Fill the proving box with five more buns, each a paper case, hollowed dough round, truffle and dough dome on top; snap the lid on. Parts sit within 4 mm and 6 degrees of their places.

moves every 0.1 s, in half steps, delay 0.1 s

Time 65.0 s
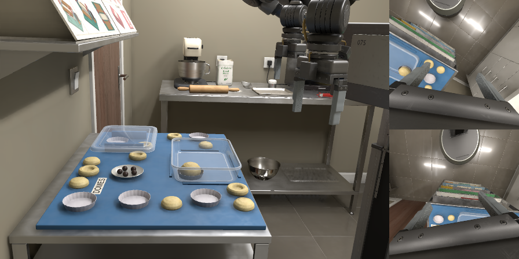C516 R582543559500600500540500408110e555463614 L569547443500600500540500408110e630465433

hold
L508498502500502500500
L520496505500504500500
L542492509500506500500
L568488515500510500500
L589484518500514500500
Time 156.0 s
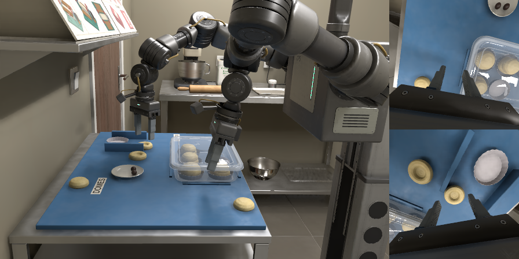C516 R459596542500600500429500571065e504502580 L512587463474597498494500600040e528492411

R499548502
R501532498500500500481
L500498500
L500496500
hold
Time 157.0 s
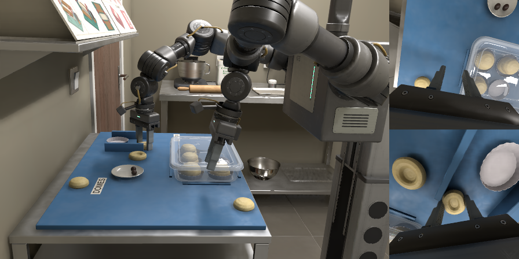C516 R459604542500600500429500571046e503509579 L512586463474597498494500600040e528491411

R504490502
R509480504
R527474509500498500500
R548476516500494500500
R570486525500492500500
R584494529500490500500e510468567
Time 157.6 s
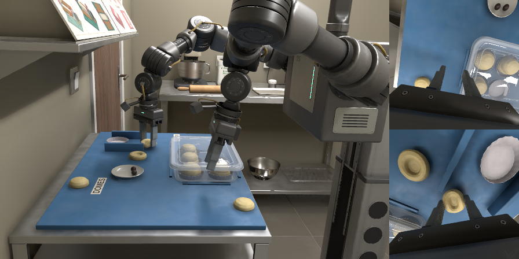C516 R463600544500600500428500570046e504505584 L512587463474597498494500600040e528491410

R592500531501488498500
R593500529501488498500
R583504527499490497500
R565508522498494499500
R540512515500496500500
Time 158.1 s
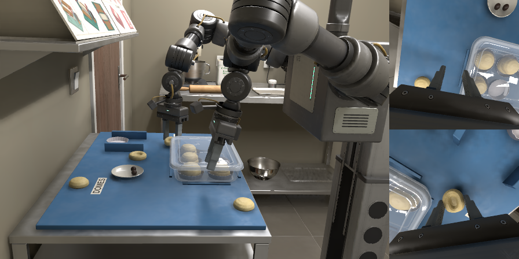C516 R484600550500600500422500563046e506500599 L512586463474597498494500600040e528491410

R519512507501498498514
R508508502
hold
R500500500500500500500
hold
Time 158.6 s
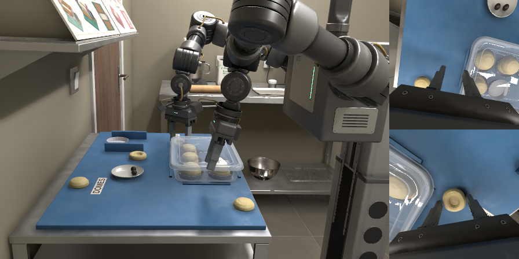C516 R489602552500600500421500562060e506501602 L512587463474597498494500600040e528491411

hold
hold
hold
R500482500
R497462501
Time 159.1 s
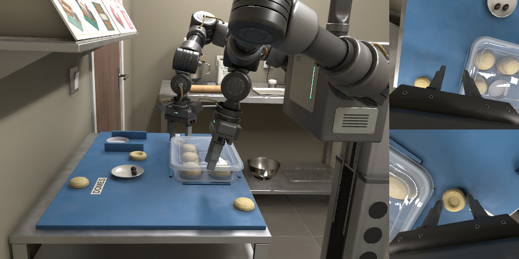C516 R489602552500600500421500562060e506501602 L512587463474597498494500600040e528491411

R479438499496498505500
R455430496489496508525
R422444496483494512500
R395468496480492515500e506498525
R377492496476490517500e499520521
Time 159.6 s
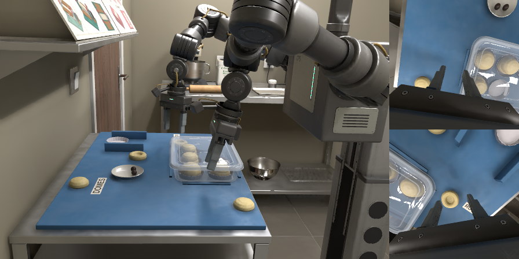C516 R482589552496600494420500560060e509494606 L512586463474597498494500600040e528491411

R371506496473488518500e493534519
R373514496471490519500e489548514
R374514495471490519500
R376514494473490518500
R385512494474490516500
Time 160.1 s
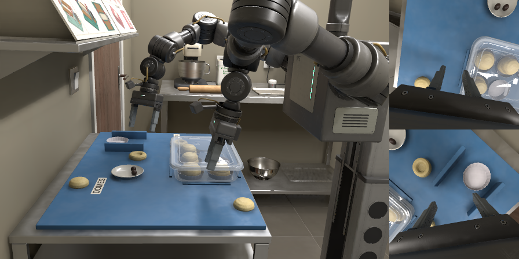C516 R452590551484595472415501553085e507502609 L512587463474597498494500600040e528491411

R413510496481492513500
R444508497487496509500
R472504498493498505500
hold
hold
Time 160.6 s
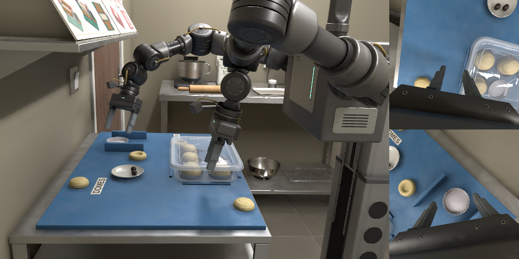C516 R433592550477588458412500548085e504512606 L512587463474597498494500600040e528491411

hold
hold
R501526498
R501550498
R503558499
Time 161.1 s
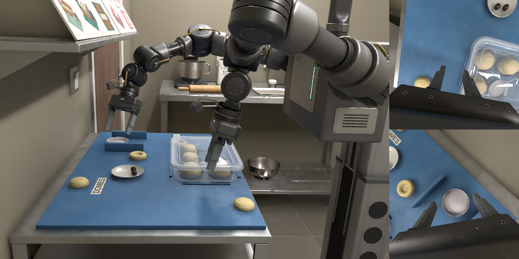C516 R433595550477588457412500548085e504513606 L512586463474597498494500600040e528491411

R499542502
R500522500
R500508500
hold
R502500501500500500497
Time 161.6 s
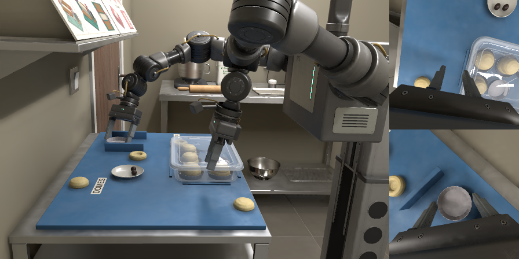C516 R433602550477588457412500548085e503519605 L512586463474597498494500600040e528491411

R502500501500500500496
hold
R500498500500500500497
hold
R500500500500500500497
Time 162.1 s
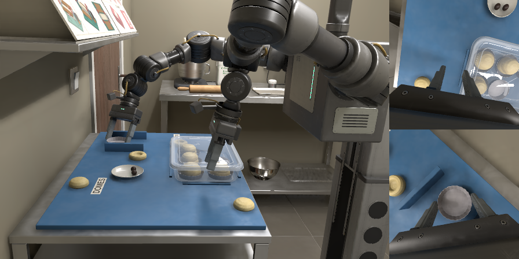C516 R433602550477588457412500548078e504519605 L512586463474597498494500600040e528491411

R500500500
hold
R500496500500500500496
R500482500500500500509
R502466496
R502448483500504500497
R502442463500508500509
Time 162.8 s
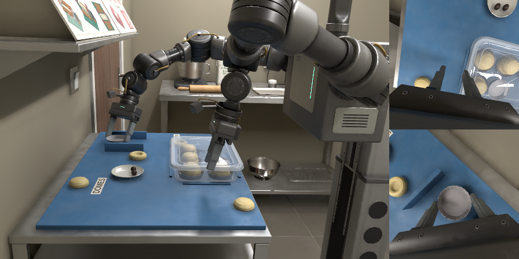C516 R433599550477588457412500548076e504517606 L512587463474597498494500600040e528491411

R503452435500512500500
R501474414500516500500
R504492400500518500500
R502498399500520500500
R502500399500520500500
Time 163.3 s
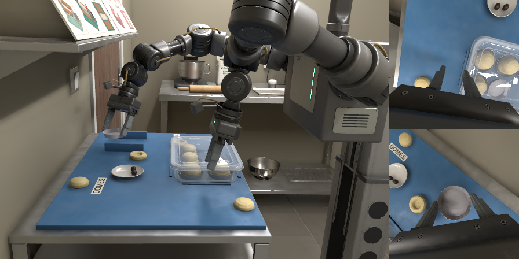C516 R433590534473587460418500557077e503512596 L512586463474597498494500600040e528491411

R502500399499520502500
R503500411501518503500
R503502424500516500500
R502512450500510500500
R501526476
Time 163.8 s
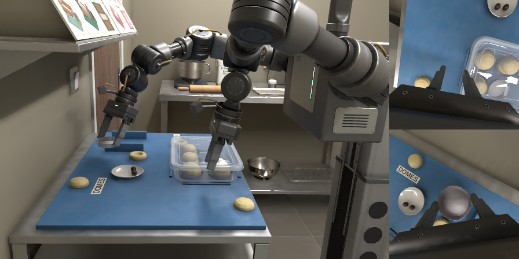C516 R434590512467588465428500569077e502514576 L512586463474597498494500600040e528491411

R501540494
R500548500
R502546501
R500532500500502500510
R500518500500502500504
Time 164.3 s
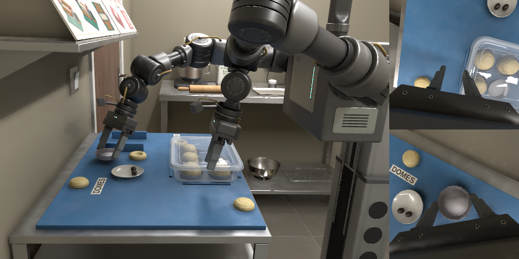C516 R434599509466587466429500570077e502521572 L512586463474597498494500600040e528491411

R500506500
R500500500500500500497
R502500501
hold
R500500500500500500497
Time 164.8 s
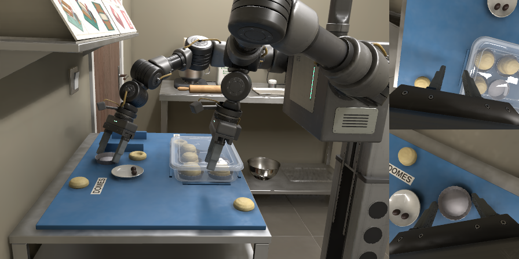C516 R434602508466588466429500571084e502522572 L512586463474597498494500600040e528491411

R500498500
hold
hold
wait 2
R500484500
R504466502
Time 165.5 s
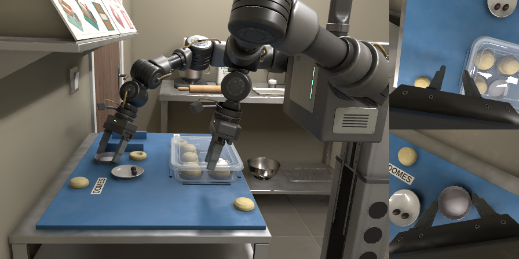C516 R434602508466588466429500571081e502522572 L512587463474597498494500600040e528491411

R517448510501504498500
R536444522504510497460
R560454536504518495460e502442556
R579468547506522492460e504448562
R593480556507526490500e505456563
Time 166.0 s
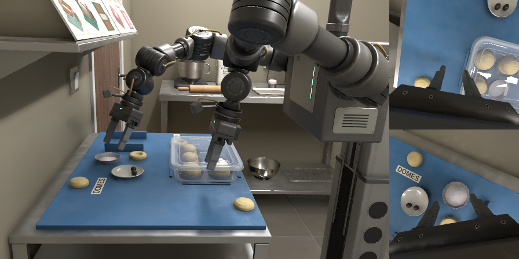C516 R440591512465588469434500575066e502513579 L512587463474597498494500600040e528491410

R598482559507528490500e508460557
R600484559507530490500
R601488558506530487500
R599492557506528487500
R599498557506528487500
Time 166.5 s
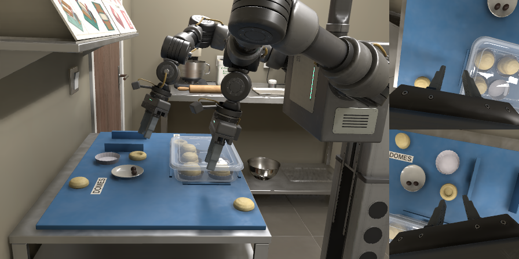C516 R463587525466592482453500588040e504503593 L512586463474597498494500600040e528491410

R601502558506528487500
R601504558504530487500e508480524
R601502558504530487500e514464518
R601502558504528487500e516454512
R600504555504528487500e514462511
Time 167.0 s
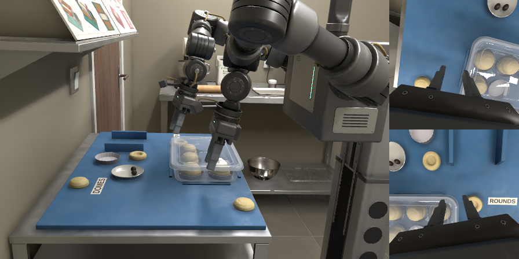C516 R487586539472596492475501597040e507498600 L512586463474597498494500600040e528491410

R592502549503526488500
R570504538503520490500
R545502526502512492500
R523502513
R509502504501504498500
